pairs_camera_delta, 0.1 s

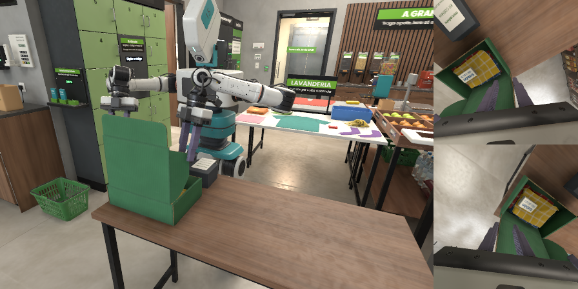R -380 -14 899, -4 100 -3, 100 4 1, 40. L -103 37 788, -20 97 16, 68 26 -69, 40. Base. Camera 558, 2 -93 -36

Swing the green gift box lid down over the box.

R: position x=-5 y=+2 z=+0 rotation rx=-1.2 ry=-4.9 rz=-1.2 grip=-7 | L: position x=+3 y=+2 z=-4 rotation rx=-0.5 ry=+5.0 rz=+1.6 grip=-7 | base forward=+0 left=+0 turn_left=+0.0
